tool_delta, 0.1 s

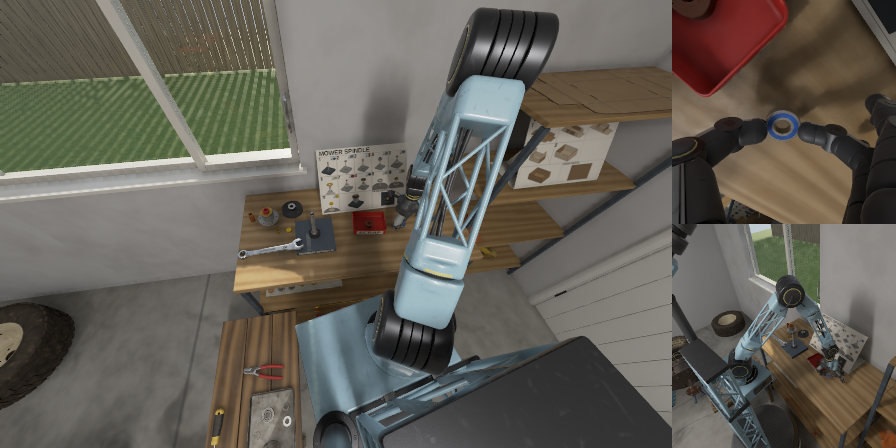R 302 819 623, 0 100 1, 66 -1 75, 31, tips 0 -29 158, 30 96 175, 0 25 160, -30 97 176. Camera 854, 0 80 60, 100 0 0

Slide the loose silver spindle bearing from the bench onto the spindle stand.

R507493488500500498485t500506497i500499501m500490495r500500500
